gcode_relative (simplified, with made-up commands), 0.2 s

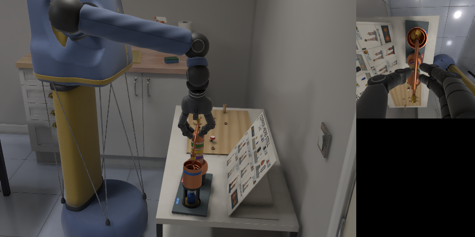R 740 -553 298, -7 27 -96, -99 -17 2, 16, tips 0 -20 176, 15 18 178, -15 18 178. Base. Camera 1087 -1845 994, -28 86 -43, 95 32 2

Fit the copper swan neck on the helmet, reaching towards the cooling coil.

G91 G1 X-2.0 Y3.6 Z4.1 A0.4 B-0.6 C0.0 S17.0
